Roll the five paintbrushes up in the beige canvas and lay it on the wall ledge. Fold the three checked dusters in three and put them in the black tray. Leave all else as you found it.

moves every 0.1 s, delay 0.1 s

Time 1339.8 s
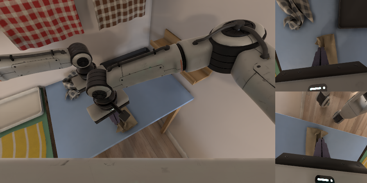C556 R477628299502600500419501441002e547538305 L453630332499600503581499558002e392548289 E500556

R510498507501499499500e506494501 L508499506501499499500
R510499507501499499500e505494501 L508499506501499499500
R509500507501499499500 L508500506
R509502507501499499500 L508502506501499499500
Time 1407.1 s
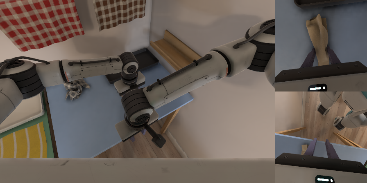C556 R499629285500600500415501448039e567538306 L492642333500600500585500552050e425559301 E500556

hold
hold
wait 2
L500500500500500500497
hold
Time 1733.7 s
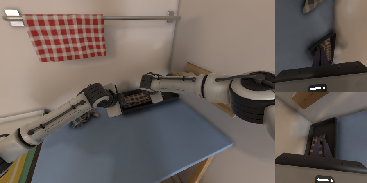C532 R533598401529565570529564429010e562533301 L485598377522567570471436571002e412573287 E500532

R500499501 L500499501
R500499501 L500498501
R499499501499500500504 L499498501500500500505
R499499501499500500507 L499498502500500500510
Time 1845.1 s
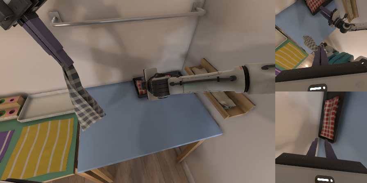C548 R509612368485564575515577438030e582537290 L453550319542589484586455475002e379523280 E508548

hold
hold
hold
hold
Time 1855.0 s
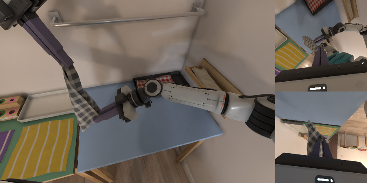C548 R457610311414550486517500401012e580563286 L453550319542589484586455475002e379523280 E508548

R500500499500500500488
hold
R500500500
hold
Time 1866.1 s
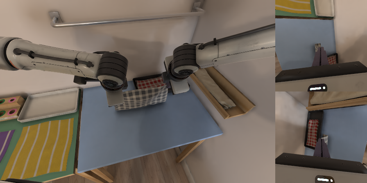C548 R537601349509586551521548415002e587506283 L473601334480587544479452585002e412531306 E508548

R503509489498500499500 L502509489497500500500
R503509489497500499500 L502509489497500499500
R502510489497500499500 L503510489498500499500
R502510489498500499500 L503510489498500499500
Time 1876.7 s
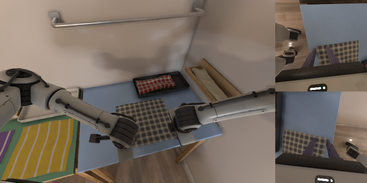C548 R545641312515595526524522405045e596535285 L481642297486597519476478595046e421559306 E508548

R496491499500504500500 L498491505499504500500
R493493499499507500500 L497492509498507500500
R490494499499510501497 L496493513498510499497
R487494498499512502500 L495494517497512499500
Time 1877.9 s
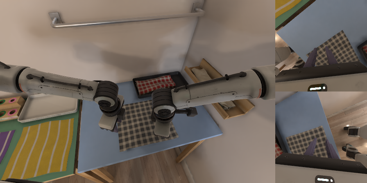C548 R530634310520597511472516405036e584536291 L475633317498599511527490596037e405546303 E508548

R485495497498514502500 L494495520497515499500
R484496497499515502500 L494496520497515499500
R483498497499515501500 L496497519497515498497
R481500497498514501500 L497500517497515499500
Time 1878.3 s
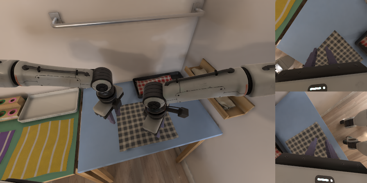C548 R523632309519598504451513414036e579537292 L473632326502600506548494588034e402543302 E508548

R478502495498514502497 L498502517497515499500
R477503495499514502500e483506503 L499504517497515499500
R476505494498514502500e482506503 L499505516497514499500
R475506494498515502496 L500505516497514499500e509501505
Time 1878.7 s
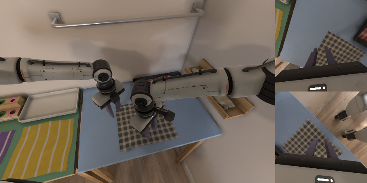C548 R513633306517599498433510426036e572541294 L472633333504600500566497575034e403544302 E508548

R475505494498515502500 L500505516497515499497
R475504494499514502500 L500504517497515498500
R475505494499514501500 L499506515497515498500
R475506494498514502500 L499505516497515499500
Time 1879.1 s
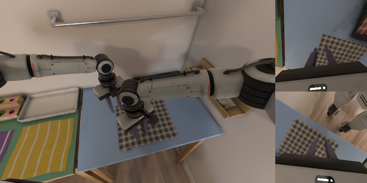C548 R503633303513599491418506443032e565542293 L473633339506600493582499558031e408543304 E508548

R475506494498514502497 L500505516497515499500
R475505495499515502497 L500506516497515499500
R475505494499514502500 L500505516497514499500
R478505495499513502500 L499504514498513499500
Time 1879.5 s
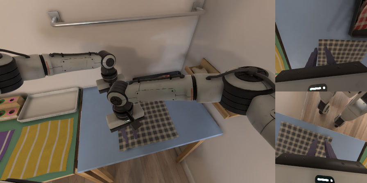C548 R492635300509599486407503463029e557547293 L472635346505599487593500538031e415546306 E508548

R481504496499511501500e488503498 L499504512498511499500
R486502497499508501500e490501499 L500503509499508500500
R492501498500504501500 L500502506500505500500
R497501499500502501500 L500501503500502500500
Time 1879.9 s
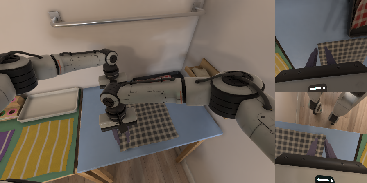C548 R484637298505598483403501477029e551549292 L473637351504598483597500523031e423548308 E508548

hold
hold
hold
R500501500 L500501500
R500502500 L500502500
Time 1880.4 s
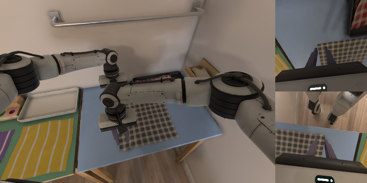C548 R484637298504599483402500478029e551549292 L472637351504598483597500522031e423549308 E508548

R500505499500499500500 L500505499
R500507498500498500500 L500507499500499500500
R499509498 L500509498500498500500
R499510497500499500500 L501509498
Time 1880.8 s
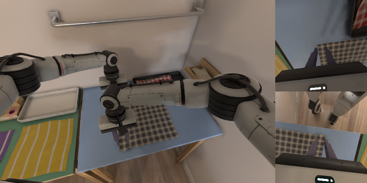C548 R484639298504599484403500476029e551550292 L472639351504598483597500523031e424550308 E508548

R500510497500498500500 L501510498500499500500
R500509498500498500500 L501510499500498500500
R500509498500498500500 L500509499
R500508498 L500507499501499500500
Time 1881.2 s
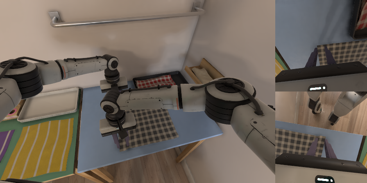C548 R484644297505598483403500474029e550553291 L473644350504598483597500526031e424552307 E508548

R500505499500499500500 L500505499
R500503499 L500503499
L500502500
L500501500e501497501
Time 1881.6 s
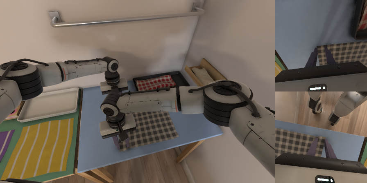C548 R484646296505598483404500472029e549555291 L473646350505599484596500526031e424553307 E508548

hold
hold
hold
R500501500 L500501500
R500503500 L500503500
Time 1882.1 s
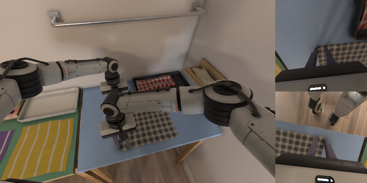C548 R484646296505598483404500473029e549555291 L473646350505599484596500526031e424553307 E508548

R500504499 L500504499
R500503499 L500503499500499500497
R500503499 L500504499
R500504499500500500495 L500504499499500500494
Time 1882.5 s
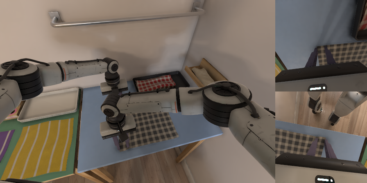C548 R485652298505599484404500473029e550561292 L474652352505599484596500527031e425558309 E508548

hold
R500503500
L500504499500500500500
hold
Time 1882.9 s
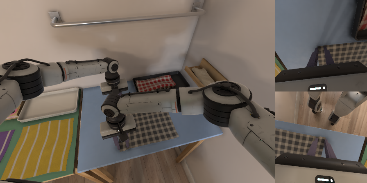C548 R484652298505599484404500473028e550561292 L474652352505599484596500527025e426559309 E508548

hold
R501502500499500500495 L499504499499500500495
hold
R501503500
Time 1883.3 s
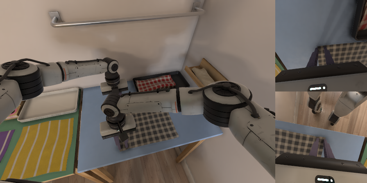C548 R484652298504598483404500473020e550561292 L474652352505599484596500527025e426559309 E508548

R501503500500500499500
L500503499
hold
R501503500500500500494 L499504499500500500494
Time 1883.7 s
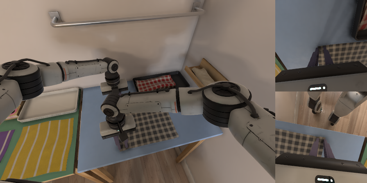C548 R484652298505598483404500473020e550561292 L474652352505599484596500527021e426559309 E508548

hold
L499503499
hold
R501504500 L499504499
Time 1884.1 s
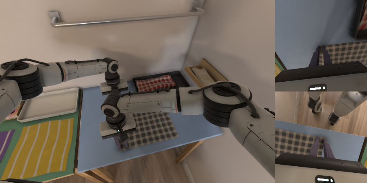C548 R484652298504599484404500473015e550561292 L474652352505599484596499527015e425559309 E508548

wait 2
R501503499
R501503499500500499493 L499505499499500500492
R501503500499500499493 L499505499499500500492
R501503500499500500495 L499504499500500500492
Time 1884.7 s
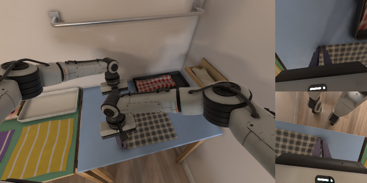C548 R484652297505599484404500473006e550561292 L474652352505599484596499527015e425559309 E508548

R501504500
hold
R502503499500500499500
L499505500
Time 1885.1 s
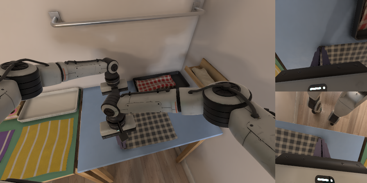C548 R484652298504599483404500473002e550561292 L474652352505599484596499527008e425559309 E508548

hold
R501504500 L499504500
hold
hold
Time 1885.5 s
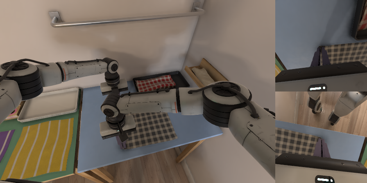C548 R484652298505599484404500473002e550561292 L474652352505599484596499527008e425559309 E508548

hold
hold
hold
R501503500
hold
hold
R501504499
hold
hold
hold
hold
R501503500
hold
R501504499
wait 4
R501503500
hold
R501504499
hold
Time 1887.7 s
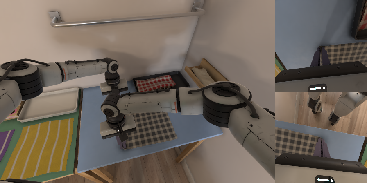C548 R484652298505599484404500473002e550561292 L474652352505599484596499527008e425559309 E508548

hold
hold
hold
R501503500
hold
R501504499
hold
hold
hold
R501503500
hold
hold
R501504499
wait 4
R501503500
hold
R501504499
hold
L499503500
L499504500
hold
hold
hold
R501503500
L499503500
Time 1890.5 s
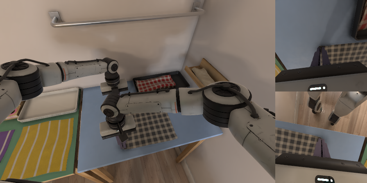C548 R484652298505599484404500473002e550561292 L474652352505599484596499527008e425559309 E508548

R502502500
L500502500
R502501500 L500501500
R502500500 L501500500
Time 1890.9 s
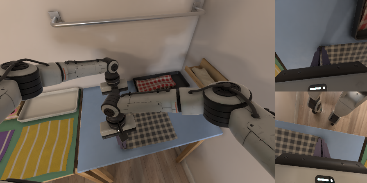C548 R485652298505599484404500473002e550561292 L474652351505599484596499527008e425559309 E508548

R502498500 L501499500
R502496500 L502496501
R502494500 L502494501
R502493500 L502493501
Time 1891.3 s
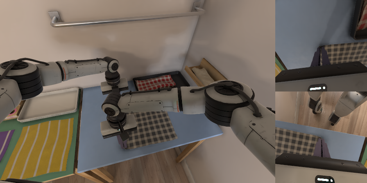C548 R484645296505599484404500473002e550555291 L474645350505599484596499527006e424553307 E508548

R502492500 L501492500500500500495
R502492501 L502492500
R502492501 L502493501
R502492500 L503493501
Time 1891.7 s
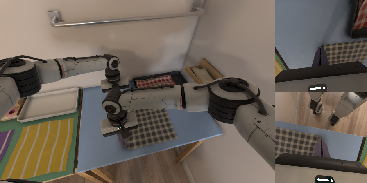C548 R485642296505599484404501473002e552553291 L475642350505599484596499527002e424551307 E508548

R502492500 L503492500
R502493501 L502492500
R501494501 L501494500
R501496500 L501496500
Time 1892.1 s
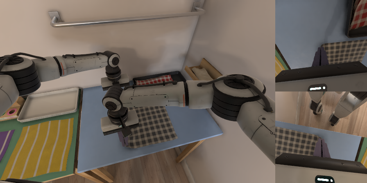C548 R486638296505598483404500473002e553551292 L476638350505599484596499527002e424550308 E508548

R501498500 L501498500
L501499500
hold
R500500500
hold
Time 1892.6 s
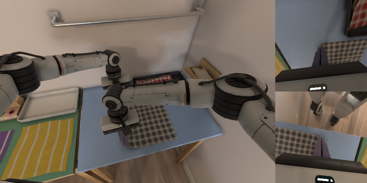C548 R486637296505598483404500473002e554550292 L476637350505599484596499527002e424549308 E508548

L500500501
R503497502500499500500 L501497501
R507492503500498499500 L502493501500498499500
R514486506501496498500 L504485502501496498500
R521480509502494496500 L506479503501494497500
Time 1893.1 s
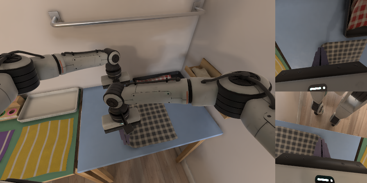C548 R489635297506598484404501471002e555549292 L477635351507599484596498529002e424548308 E508548

R526474511502492495500e512477503 L508474504502492496500e490486500
R529470512501491495500e514474503 L509471505502491495500e489484499
R530469513502491495500 L510469505502491495500
R530469513502491494500 L510469505502491495500
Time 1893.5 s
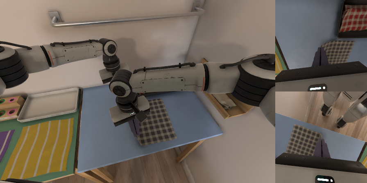C548 R500623303514598488409508459002e561540294 L480623353515598489591491540002e419543308 E508548

R529470513502491493500 L509470504502491494500
R527471513503491493500 L508471504503491494500
R525473514504490493500 L507473502504490494500
R524474515505490492500 L507473501505490493500e480488493
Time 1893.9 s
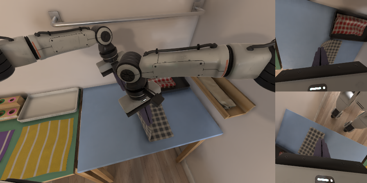C548 R513610308525597496417519448002e567531293 L484610354524597496583482552002e414538306 E508548

R521475516506490491500 L506475501506490492500
R520475516506490491500 L505476501507489492500
R520476516506490491500e502478496 L505476500507489492500
R520476516507490491500 L506476500507490492500
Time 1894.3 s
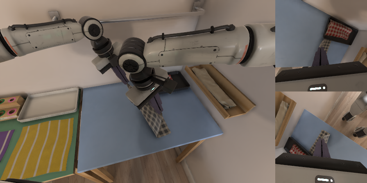C548 R522598315536593509429533438002e569522292 L487598355535593511571467562002e405534302 E508548

R520476515507490491500 L506476500507490492500
R520476516507490491500 L506476500507489492500
R520476516507490491500 L505476501507489492500
R520476515506490491500 L505476501507490492500
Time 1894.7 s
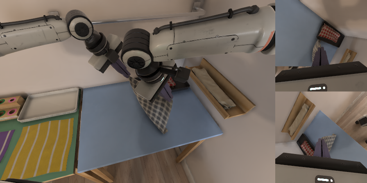C548 R531588322545586525445549432002e571513290 L489588355542586527555452568002e397531298 E508548

R519477517507490492500 L505477501508490493500
R518479519508490492500 L506479501508489493500
R516483521508490493500 L506483502509489494500e496493496
R514486523509490494500e509488493 L506486503509489495500e499495499
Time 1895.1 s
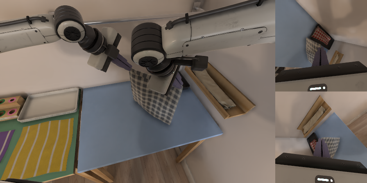C548 R539578330550576541463562431002e576507287 L492578355546577544537438569002e393530295 E508548

R513488525510490495500 L506488505510489496500
R512489527510490495500 L506490505510489496500
R511490527510490495500 L506491505510489496500
R511490527511490496500 L506490505510489496500
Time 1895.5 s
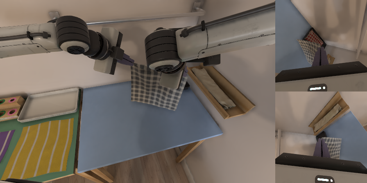C548 R545573342548565559478574437002e580504284 L494573357541566563522426564002e393529295 E508548

R512490527511490496500 L506490505511489497500
R512490528510490495500 L506490505511489497500
R511490528510490496500 L506491507510489497500
R510490530510490497500e514500493 L506491509510489497500
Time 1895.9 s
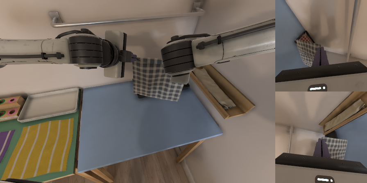C548 R550569354542551575492584447002e586503282 L497569360533553578508416553002e399532299 E508548

R509492533510490498500e512502495 L507492511510489498500
R507493535510491498500e511506498 L507493514510490499500
R506494537510491499500e511509499 L507494517510490500500
R505495538509491500500e509511500 L507495517510490500500
